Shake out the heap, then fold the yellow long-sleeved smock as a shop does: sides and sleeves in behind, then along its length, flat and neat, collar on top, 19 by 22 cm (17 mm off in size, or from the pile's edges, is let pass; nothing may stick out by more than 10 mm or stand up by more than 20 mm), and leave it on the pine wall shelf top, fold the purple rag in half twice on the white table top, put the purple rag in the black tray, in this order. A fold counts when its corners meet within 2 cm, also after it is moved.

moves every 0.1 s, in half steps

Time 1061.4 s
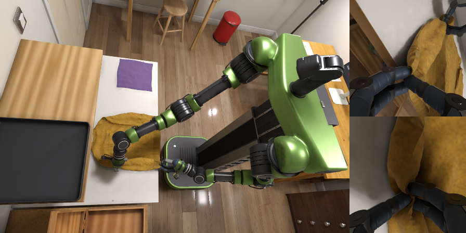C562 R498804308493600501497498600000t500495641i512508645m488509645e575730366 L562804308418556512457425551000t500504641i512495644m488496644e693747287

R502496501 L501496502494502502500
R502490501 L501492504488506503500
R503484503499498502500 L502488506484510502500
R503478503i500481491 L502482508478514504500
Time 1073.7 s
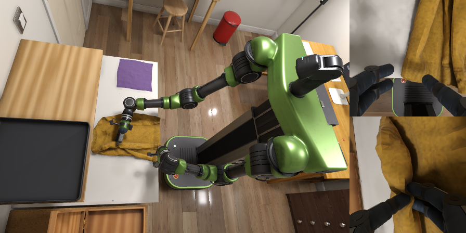C562 R497800336479569430498571571000t500495641i512507645m488509645e592751396 L553794315490599501502499600038t500528646i512473647m488473647e641763291

L486508494508488490500
L493504498
L498502499501496498500
hold
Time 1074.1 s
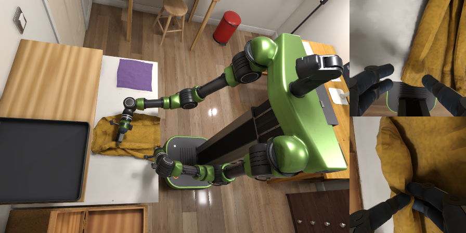C562 R497800336479569430498571571000t500495641i512507645m488509645e592751396 L551795314494600504496496600038t500528646i512473647m488473647e638763291

hold
hold
L500502500
L501508502
L501520504
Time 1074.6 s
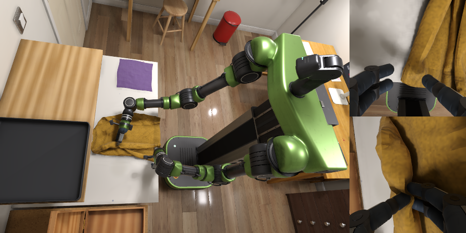C562 R497800336479569430498571571000t500495641i512507645m488509645e592751396 L551796314495600504496496600038t500528646i512473647m488473647e638763291

L501530504
L501536504
L499538504
L499530504
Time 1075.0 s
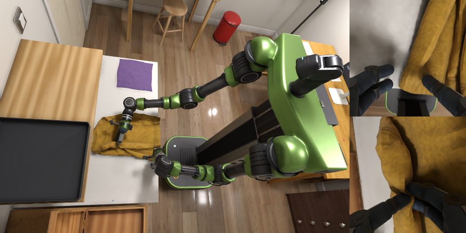C562 R497800336479569430498571571000t500495641i512507645m488509645e592751396 L551801315495600504496496600038t500528646i512473647m488473647e639763291

L501522504t500499500i500501500m500501500
L501512504t500495499i500503499m500504499
Lt500497500i500503500m500504500
L502502506t500494498i500505499m500506499
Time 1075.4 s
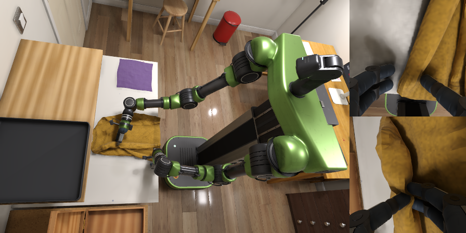C562 R497800336479569430498571571000t500495641i512507645m488509645e592751396 L550804315494600504496496600034t500525645i512475646m488473647e639763291

L502502508t500488496i500510497m500512497
L502502508t500481493i500515496m500519495
L502500508t500483494i500513496
L502498506t500485494i500513496m500514496
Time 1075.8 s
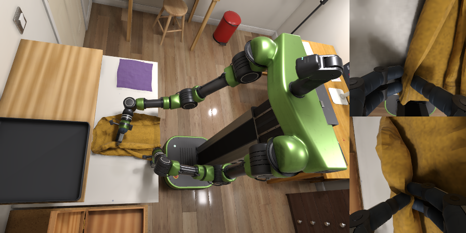C562 R497800336479569430498571571000t500495641i512507645m488509645e592751396 L550804316495600504496496600004t500509640i512488643m488488643e639763291

L502498506t500493498i500508498m500508498
Lt500499501i500503500m500503500
L502498506t500501502i500501501m500500501
Lt500502503i500499502m500499502
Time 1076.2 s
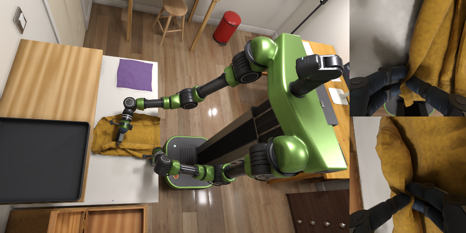C562 R497800336479569430498571571000t500495641i512507645m488509645e592751396 L550804317495600504496496600000t500507640i512491643m488491643e639763291

L502498506t500502502
L502498506i500500501m500500501
Lt500499501i500502500m500502500
L502500506
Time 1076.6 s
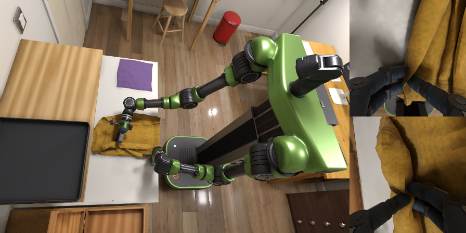C562 R497800336479569430498571571000t500495641i512507645m488509645e592751396 L550804318495600504496496600001t500508642i512490645m488490645e639763291

L502500506t500497499i500503499m500504499
L502500506t500492496i500507497m500508497
L502498506t500493497i500506498m500506498
Lt500495499i500505499
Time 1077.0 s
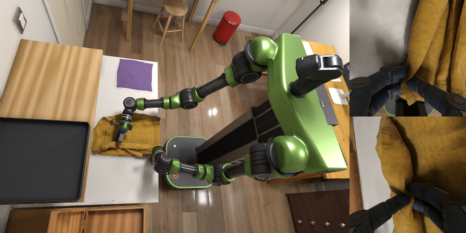C562 R497800336479569430498571571000t500495641i512507645m488509645e592751396 L550804319495600504496496600000t500506642i512492644m488493644e639763291

Lt500497499i500504499m500504499
Lt500497499i500503499m500503499
Lt500493497i500507497m500507497
hold
Lt500486493i500513495m500513495
Lt500479487i500518491m500518491
Lt500479487i500519491m500519491
Lt500479487i500519490m500519490
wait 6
L502498501498500501500
L503496503494500500500
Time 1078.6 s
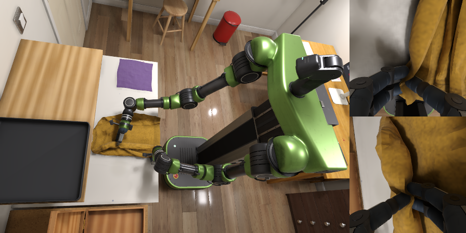C562 R497800336479569430498571571000t500495641i512507645m488509645e592751396 L550804319495600504496496600000t500505642i512493645m488493645e639763291

R502498501 L504490507488502501500
L505484509480502501500
R503498503 L506482513476502503500
R505498503 L509482516472500504500
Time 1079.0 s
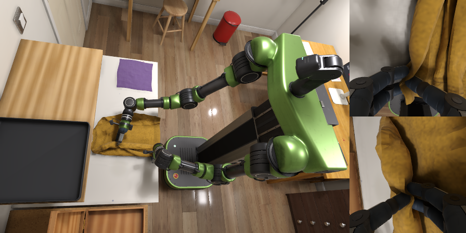C562 R497800336479569430498571571000t500495641i512507645m488509645e592751396 L551802320494600494497506600000t500505642i512493645m488494645e638763291

R505498503 L509486518470500504500
R505500503 L510490520468500505500
R505500503 L510494522468502503500
R505500505 L513498523468502503500
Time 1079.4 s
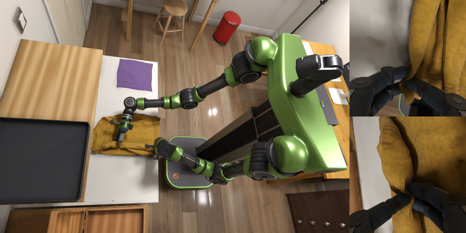C562 R498800337479569430498571571000t500495641i512507645m488509645e593752396 L552800323492597477497523597000t500505642i512493645m488494645e637763292

R507500504 L515500525468502503500
R507500504 L516500527468502503500
R507500504 L516500529468502503500
R507500504 L516502529468502505500
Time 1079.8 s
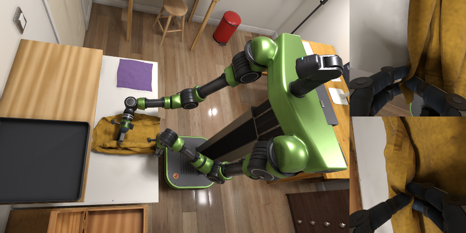C562 R499800338479569430498571571000t500495641i512507645m488509645e594752397 L554801327490591459498541591000t500505642i512493645m488494645e634763294

R507500504 L518502526470500504500
R507500504 L517502524474500503500
R507500502 L514500519480500501500
L510500514486500502500
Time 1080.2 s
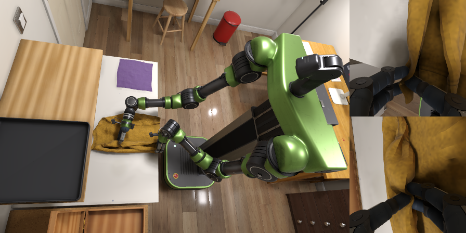C562 R500801338479569430498571570000t500495641i512507645m488509645e595753397 L556801330488583445497555584000t500505642i512493645m488494645e632763297

L507500509
hold
hold
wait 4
R503498497
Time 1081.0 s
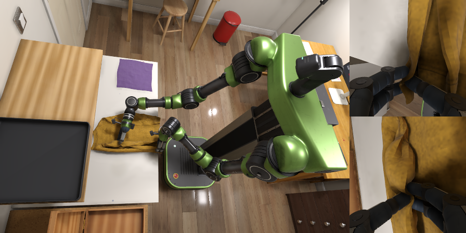C562 R500801338479569430498571570000t500495641i512507645m488509645e595753397 L557801331488581443497557582000t500505642i512493645m488494645e632763298

hold
hold
R502498499
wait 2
L501500498
R503500497 L500500494
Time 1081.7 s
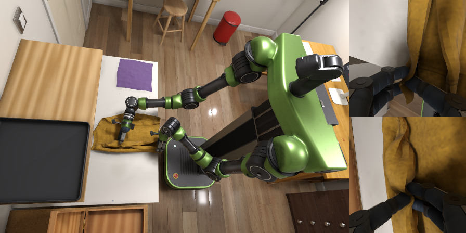C562 R500801338479569430498571570000t500495641i512507645m488509645e595753397 L557801331488581443497557582000t500505642i512493645m488494645e632763298

R505500495 L501502487
R506500492 L500502485
R504500493 L500502485
R504498493 L501502487
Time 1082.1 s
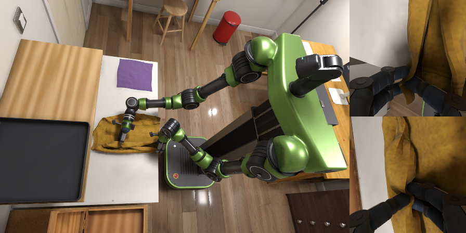C562 R500801337479569430498571571000t500495641i512507645m488509645e595753397 L557801329488581443497557582000t500505642i512494645m488494645e632763297

hold
hold
hold
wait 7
L501498498
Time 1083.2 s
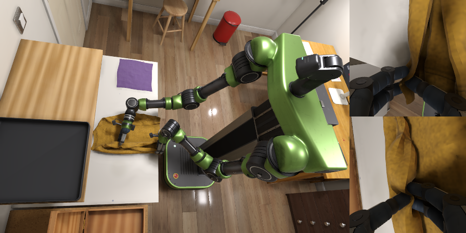C562 R501801337479569430498571570000t500495641i512507645m488509645e595753397 L557802328488581443497557582000t500505642i512494645m488494645e633763296

R501496498t500515492i500485492m500485492 L501496496t500484491i500515493m500515493
R501496496t500503499i500496497m500495497 L503496495t500496498i500505498m500505498
R501494496t500490504i500507501m500505501 L503496495t500508503i500494501m500494501
R503494495t500486505i500510502m500508502 L503496495t500513504i500490502m500490502
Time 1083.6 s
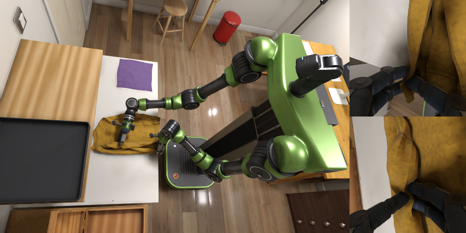C562 R500801336479569430498571570002t500491643i512510645m488511645e595753396 L557801328488581443497557582000t500508643i512491645m488491645e633763296

Rt500485505i500510502m500509502 L503496495t500513504m500490502
R503496495t500490502i500508501m500508501 L503496495t500510502i500492501m500492501
R501494498t500496500i500504500m500504500 L501496496t500504500
R502492499 L502494499t500502500i500498500m500498500
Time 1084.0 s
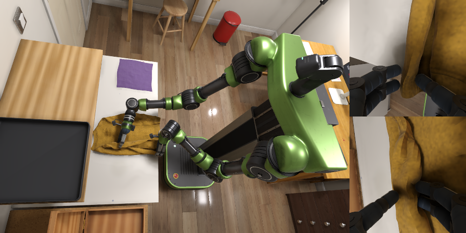C562 R501800336479569430498571570023t500479646i512519647m488519647e596753396 L557801327488581443497557582020t500519646i512482647m488482647e633763296

R503490503t500501500 L503490503t500501500
R505484511 L505482509
R509478516 L504474513
R510474520 L505470517t500499500
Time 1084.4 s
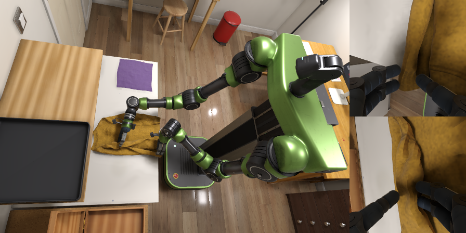C562 R501797337479568430498571570022t500480646i512519646m488519646e597754397 L557798329488581443497557582021t500520646i512482647m488482647e633763297

R510472522 L505468517
R508472523 L505468517
R508472523 L505468517
R508472521 L505468517
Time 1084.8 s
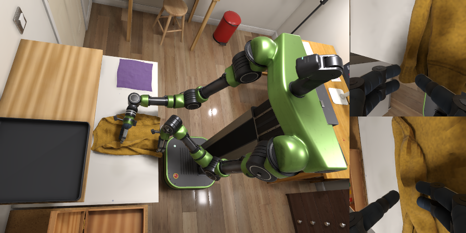C562 R502793341478569430498571571022t500480646i512519646m488519646e599755398 L557793332488581443497557582020t500519646i512482647m488482647e631762298

R508472521 L507468517
R507476517 L506474515
R506484513 L503480512
R504490507
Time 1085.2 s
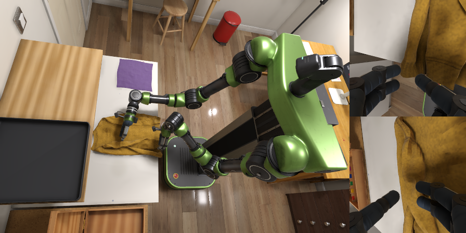C562 R503790344478568430498571570022t500480646i512519646m488519646e601756399 L558789334488581443497557582020t500519646i512482647m488482647e629762300

hold
hold
hold
R509494504501502502500t500496500i500504500m500504500 L502498493502500499500t500504500i500496500m500496500
R520490511501506502500t500494500i500506500m500506500 L502494485504500499500t500508500i500492500m500492500
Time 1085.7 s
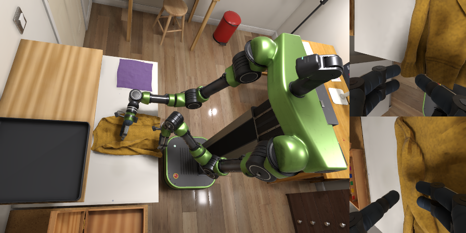C562 R503789344478568430498571571023t500479646i512520646m488520646e601756399 L558788334488581443497557582021t500519646i512481647m488481647e629762300

R537484523501512504500 L500490471510500499500t500508500
R553480533502518506500 L497486459515500500500
R568476543500524508500 L491482453520500499500
R580474548501528510500 L485480452522500498500
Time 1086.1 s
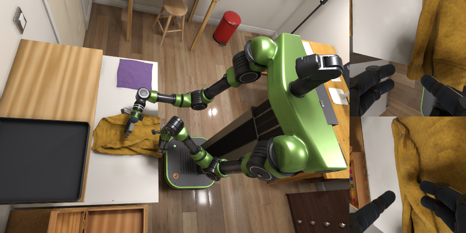C562 R510786349470568433502570571033t500474646i512525646m488525647e614760401 L557787329489585449497551586036t500527646i512474647m488474647e631762297

R586476549501530510500 L478482458524500497500
R589482546501530510500 L471486469525498499500
R590490539501530510500 L460490484525498499500
R593496536501530510500 L450494499522498498500
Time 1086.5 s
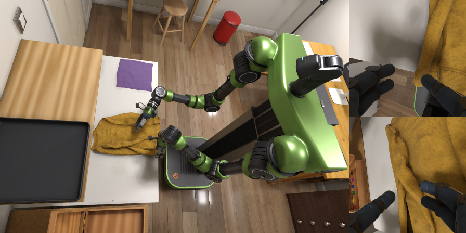C562 R524783357455567440510570570034t500474646i512525646m488525647e637763401 L553784323490592462497538592036t500527646i512474647m488474647e630762296

R595502534501530510500 L431496515522500498500
R598506531501530510500 L416498525522500498500
R597510529501530510500 L402498537523500500500
R592514524501530510500 L394498544523500500500
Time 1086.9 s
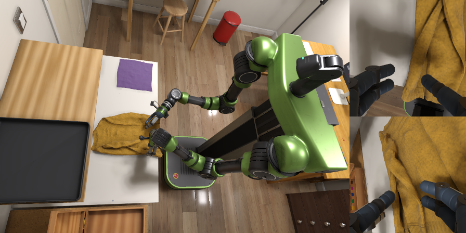C562 R539784363442564449518571568034t500474646i512525646m488525647e661760400 L540784327491596473497526596036t500527646i512474647m488474647e619760298

R582516519501530510500 L397498549521500500500
R570516514500528508500 L404498551520498499500
R560518513500522506500 L414500555516498500500
R552518508502518506500 L422502557513500501500
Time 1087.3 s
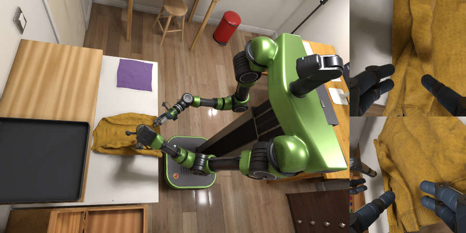C562 R551787366432561459525572565034t500474646i512525646m488525647e679753402 L523784336493598484497516599036t500527646i512474647m488474647e605756302

R545520506502514506500 L430504561509500502500
R543520505501512504500 L433506566508500500500
R540524503499512504500 L437510571506500500500
R538526502499512504500 L438514575506500500500
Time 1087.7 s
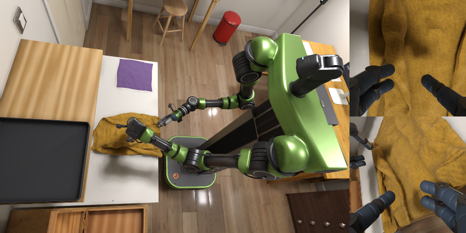C562 R558790367427559465528572563034t500474646i512525646m488525647e687749406 L511786347493599489497511599036t500527646i512474647m488474647e594749307

R534528501501512504500 L441516581507500502500
R530528502501512504500 L444518584509500502500
R525528501501510504500 L447520587509500502500
R523532502501510504500 L452522590508500500500
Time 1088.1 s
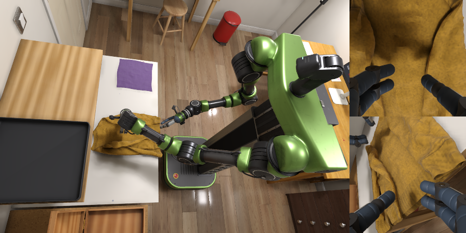C562 R563795368424557470531573561034t500474646i512525646m488525647e690746413 L501789361493599492497507600036t500527646i512474647m488474647e585741314

R516530500501510504500 L458522588506500500500
R515530500501510502500 L466520580506500500500
R508524500501508502500 L475514561
R506516500 L485508544
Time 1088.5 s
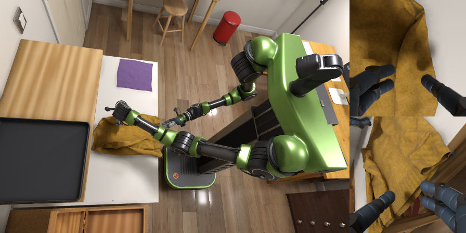C562 R565800368421556474533573560034t500474646i512525646m488525647e689746420 L495793374494600495497505600036t500527646i512474647m488474647e577731322

R504508499
L498500509502500501500
hold
hold
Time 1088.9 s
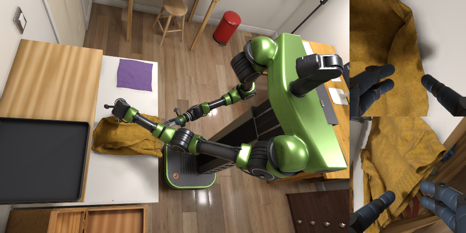C562 R566801368421556475533573559034t500474646i512525646m488525647e688746421 L494793377493600496497503600036t500527646i512474647m488474647e575728323

hold
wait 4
R501502498 L503502495t500499500i500501500m500501500
R501508498 L505506495
R499518498 L508516492
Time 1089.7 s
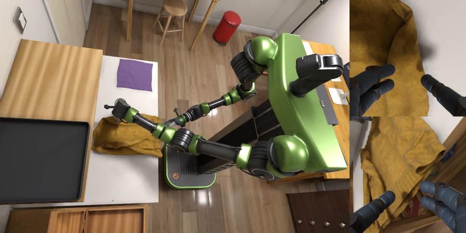C562 R565801368421556475533573559034t500474646i512525646m488525647e688746421 L494794377493600496497503600035t500527646i512475647m488475647e575729323

R497524497 L510526491
R495528497 L510532491
R493526498 L509534493
R489526499 L507534494
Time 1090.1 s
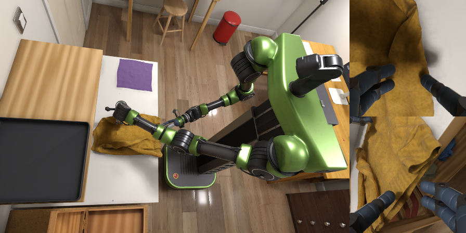C562 R564806368421556475533573559034t500474646i512525646m488525647e686748420 L495799376493600496497503600034t500526646i512475647m488475647e576730322

R485522498 L505534496
R484516496 L503526497
R487510497t500501500 L501518498t500499500m500501500
R491504498t500505499i500497500m500497500 L501510498t500495498i500504499m500504499
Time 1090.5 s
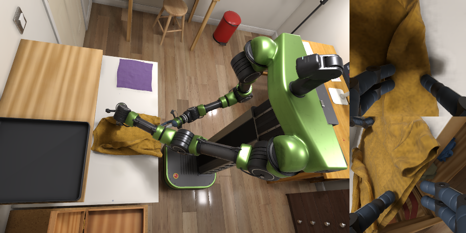C562 R562809368421556475533573559034t500474646i512525646m488525647e684750417 L495803376493600497497503600034t500526646i512475647m488476646e576729323

R495500497t500503500 L503508497t500490497i500508498m500507498
R497498497t500506498i500496499m500496499 Lt500484494i500513496m500512496
R499496496t500501500i500497500m500497500 Lt500478491i500517494m500517494
R499496496t500504499 Lt500481492i500515495m500517495
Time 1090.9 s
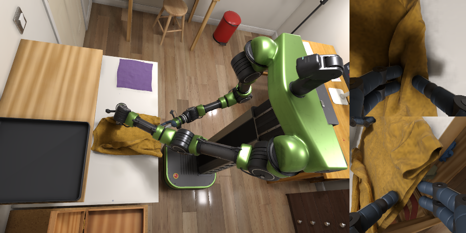C562 R561809368421556475533573559025t500479645i512522646m488522646e683750417 L495804376493600497497503600007t500510640i512487643m488486643e575729323

R501494496t500509497i500493498m500493498 Lt500489497m500511498
R501494496t500518493i500487495m500487495 Lt500496501i500505500m500506500
R501496496t500522490i500482493m500482493 Lt500498501i500504500m500504500
R501496496t500516493i500487496m500487496 Lt500500501i500503500m500503500
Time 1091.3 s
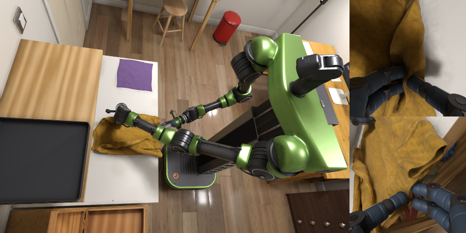C562 R561808367421556475533573559000t500494639i512510642m488510642e683750417 L495804376493600497497503600000t500507641i512489644m488490643e575729323

R499496496t500508497 Lt500501501i500502500m500502500
R499496496t500502501i500496500m500499501 Lt500502502i500500501m500500501
R498496494t500500502i500497501m500501502 Li500501501m500501501
R498492494t500501501i500496500m500499501 Lt500498500i500503500m500503500
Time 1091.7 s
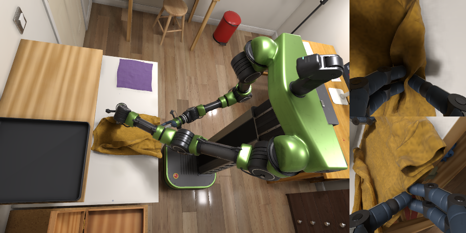C562 R561808367421556475533573559000t500496640i512510644m488507643e683750418 L495804376493600497497503600002t500509642i512489645m488490644e575729323

R498490494t500504499i500493498m500497499 Lt500495498i500505499m500505499
R496490493t500504499i500493498m500496499 Lt500492497i500507498m500507498
R496488493t500504499i500492498m500496499 Lt500491496i500509497m500509497
R498486492t500504498i500491497m500495499 Lt500488494i500511495m500511496
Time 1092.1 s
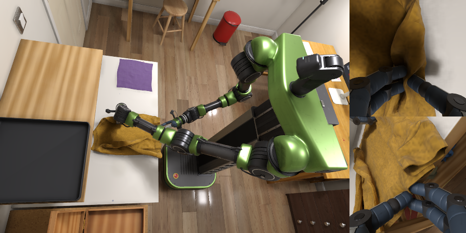C562 R561807367421557476534573559000t500498641i512512645m488506643e683750419 L495804376493600496497503600000t500507642i512491645m488491644e575729323

R496484493t500507497i500487496m500493498 Lt500485492i500514494m500514495
R496486493501500502500t500509496i500485495m500491497 Lt500481489i500517492m500516493
R496488495t500508496i500485494 Lm500516492
Rt500512494i500484493m500489495 Lt500480488i500518491m500517491
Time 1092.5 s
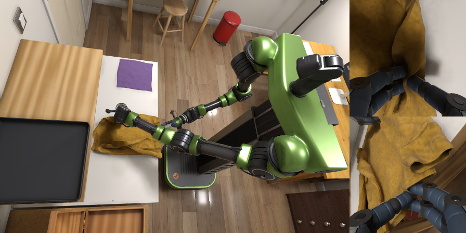C562 R560805366421556476534573559000t500498641i512510646m488504644e683750420 L495804376493600496497503600000t500506642i512491645m488492644e575729323

Rt500508497i500488495m500493497
Rt500504499i500491497m500497499 Lm500517492
Rm500496499
Rt500505498i500490496
hold
Rm500494498
hold
Ri500490496
hold
Ri500489495
Rt500506497
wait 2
R504500499 L504498499
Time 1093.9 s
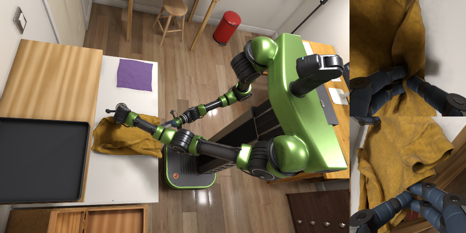C562 R561805366421556476533573559000t500498642i512509647m488504645e683750420 L495804376493600496497503600000t500506641i512491644m488492644e575729323

R508500498 L506494498
R512500499 L510492499
R518500499 L515488500
R521500500 L518488499
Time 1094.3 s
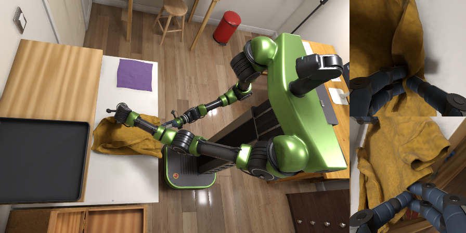C562 R562805366421556476533573559000t500498642i512509647m488504645e683749421 L497803376493600496497503600000t500506641i512492644m488493644e577731322

R523502500 L521490500
R520502499 L520492499
R518502497 L518494499
R512502499 L512496499
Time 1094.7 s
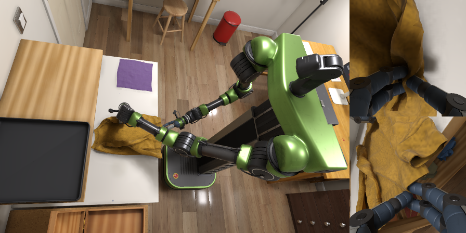C562 R565805366421556476533573559000t500498642i512509647m488504645e684748424 L499802376493600497497503600000t500506641i512492644m488493644e580734321

hold
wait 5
Rt500503499i500492496m500497498
Rt500491502i500503499m500508501
Rt500477504i500515500m500519502
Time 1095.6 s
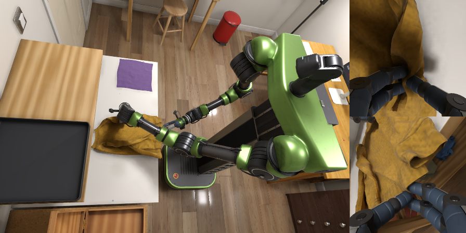C562 R566805366421556476533573559000t500497642i512509646m488505645e684747425 L500802376493600497497503600000t500506641i512492644m488493644e581735321

Rt500474504i500520501m500523502
Rt500480502i500517501m500518501
hold
hold
